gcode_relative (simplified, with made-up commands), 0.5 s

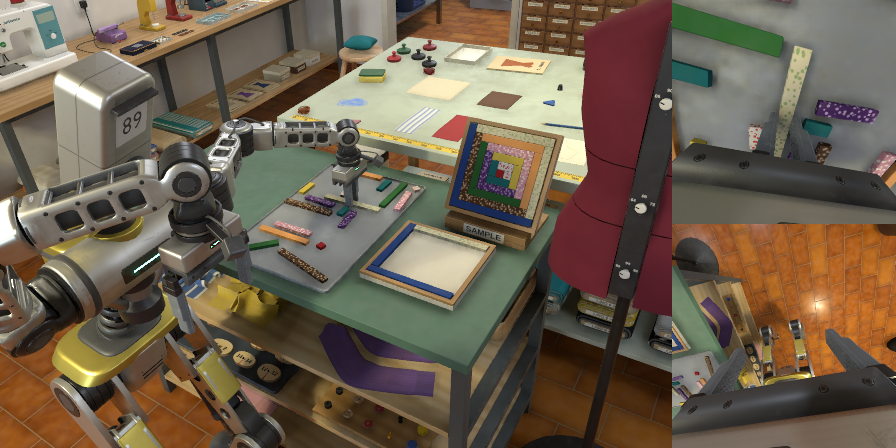R 394 -86 369, 0 0 -100, 0 -100 0, 110. L 99 681 23, 0 0 -100, 3 -100 0, 18. Base. Camera 941 -502 927, -50 66 -56, 82 56 -8

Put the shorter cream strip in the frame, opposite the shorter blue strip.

T2 G91 G1 X21.9 Y-8.3 Z52.3 A0.1 B-0.1 C-5.1 S0.5
